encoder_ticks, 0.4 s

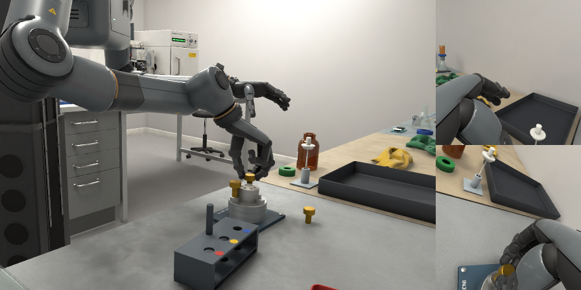R joints 1 49 -47 121 3 -58 53, 449 -159 97, 0 -1 -100, 98 20 0, 15, tips 18 31 123, 25 61 124, 6 64 124, -13 40 63. L joints -12 34 -24 117 -1 -21 75, 541 152 216, 43 -64 -64, -90 -29 -33, 96, tips 17 13 122, 29 -106 123, 6 -107 125, -18 -107 121. Torso joints 772. Base. Camera 342 -971 337, 4 98 -21, 100 -3 4
2062,2610,1513,3426,2088,1394,2647,15,18,31,123,25,61,124,6,64,124,-13,40,63,1917,2432,1770,3382,2033,1805,2904,96,17,13,122,29,-106,123,6,-107,125,-18,-107,121,772,0,0,2048

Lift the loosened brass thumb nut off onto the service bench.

2321,2840,1331,3411,2628,1694,2090,2,17,36,122,25,60,124,6,61,123,-13,40,58,1918,2432,1770,3380,2034,1806,2904,96,17,13,122,29,-106,124,6,-107,125,-18,-107,121,772,0,0,2048
